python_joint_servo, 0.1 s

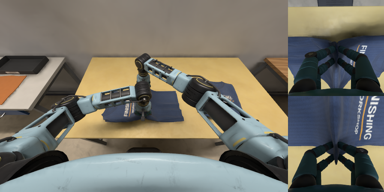R joints 67 -1 -75 49 62 -86 -43, 550 3 108, 0 0 -100, -1 100 0, 4, tips 19 -11 128, 19 9 128, -19 9 129, -19 -9 128. L joints 51 19 -77 107 -125 99 170, 356 4 109, 0 0 -100, 2 100 0, 2, tips 18 11 128, 19 -7 127, -19 -9 128, -19 10 128. Torso joints 773. Base. Head 0 57. Camera 124 0 659, 54 0 -84, 0 -100 0
right.servo_j([1.174, -0.020, -1.303, 0.853, 1.091, -1.505, -0.742])
right.gripper.move(0.004)
right.move_thumb(0.019, -0.011, 0.128)
right.move_index(0.019, 0.009, 0.128)
right.move_middle(-0.019, 0.009, 0.129)
right.move_ring(-0.019, -0.009, 0.128)
left.servo_j([0.899, 0.333, -1.343, 1.875, -2.184, 1.727, 2.967])
left.gripper.move(0.002)
left.move_thumb(0.018, 0.011, 0.128)
left.move_index(0.019, -0.007, 0.127)
left.move_middle(-0.019, -0.009, 0.128)
left.move_ring(-0.019, 0.010, 0.128)
torso.move(0.773)
base.move(0.000, 0.000, 0.000)
head.move(-0.001, 1.000)

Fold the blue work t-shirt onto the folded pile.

right.servo_j([1.175, -0.019, -1.302, 0.852, 1.091, -1.507, -0.744])
right.gripper.move(0.000)
right.move_thumb(0.019, 0.013, 0.114)
right.move_index(0.019, -0.025, 0.103)
right.move_middle(-0.019, -0.026, 0.102)
right.move_ring(-0.019, 0.025, 0.102)
left.servo_j([0.900, 0.330, -1.344, 1.874, -2.183, 1.728, 2.969])
left.gripper.move(0.000)
left.move_thumb(0.018, -0.013, 0.114)
left.move_index(0.019, 0.026, 0.103)
left.move_middle(-0.019, 0.026, 0.102)
left.move_ring(-0.019, -0.025, 0.102)
torso.move(0.797)
head.move(-0.003, 1.000)
